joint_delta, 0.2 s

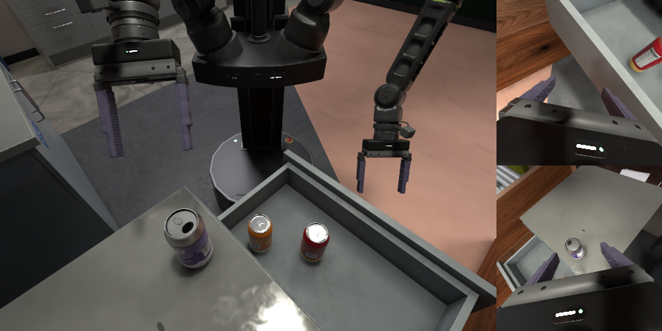R joints -60 43 -71 92 45 33 145, 694 -142 463, 65 8 -76, 13 -99 0, 96. L joints 56 44 19 123 -1 -24 128, 497 366 94, 59 0 -81, 0 -100 0, 106. Torso joints 534. Camera 967 33 729, -66 -7 -75, -5 100 -5

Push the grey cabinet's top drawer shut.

L445512485487550490491490
